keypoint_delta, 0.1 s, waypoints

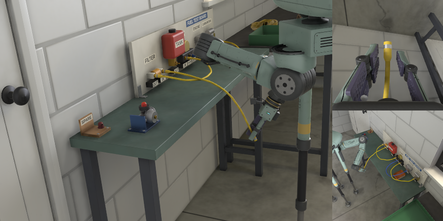R 293 749 1631, -53 85 1, -19 -11 -98, 32. Base. Camera 1361, -3 35 94, 100 9 0

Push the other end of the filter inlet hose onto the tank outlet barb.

R501500500493495469505502531 B500500500
